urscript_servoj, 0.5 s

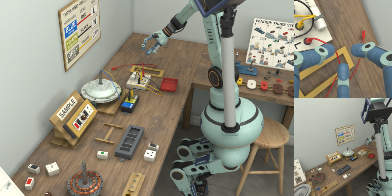R joints 45 7 120 71 52 -44, 427 -195 962, 64 29 -71, 57 -80 20, 26, tips 0 -21 146, 18 11 147, -18 11 147. Torso joints 158. Base. Camera -77 1568 1894, 22 -79 -57, -96 -29 3
servoj([0.7801, 0.1137, 2.0926, 1.2404, 0.9084, -0.7631])
rq_move(208)
set_thumb([0.000, -0.021, 0.146])
set_index([0.018, 0.011, 0.147])
set_middle([-0.018, 0.011, 0.147])
set_torso([0.158])
set_base([0.000, 0.000, 0.0000])

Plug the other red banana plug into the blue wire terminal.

servoj([0.7431, 0.2681, 1.8516, 1.1505, 0.9664, -0.2455])
set_index([0.019, 0.011, 0.147])
